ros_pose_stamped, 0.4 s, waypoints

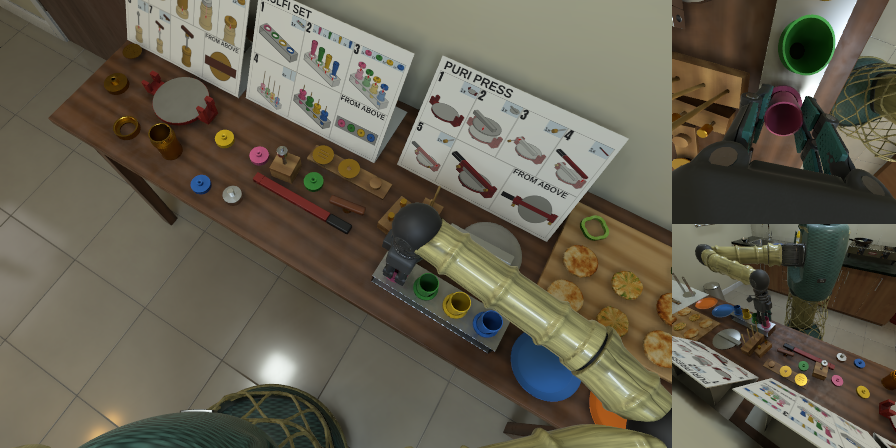R 491 -390 94, 0 0 -100, -84 55 0, 40. Base. Camera 207 -256 1043, 38 1 -93, -1 -100 -1
pose: {position: {x: 0.4913, y: -0.3896, z: 0.0940}, orientation: {x: 0.474, y: -0.880, z: -0.002, w: 0.000}}
gripper: {position: 0.0396}
base: {forward: 0.0000, left: 0.0000, turn_left: 0.000}

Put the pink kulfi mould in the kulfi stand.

pose: {position: {x: 0.4913, y: -0.3896, z: 0.0920}, orientation: {x: 0.469, y: -0.883, z: -0.004, w: -0.002}}
gripper: {position: 0.0351}
base: {forward: -0.0001, left: 0.0000, turn_left: 0.000}
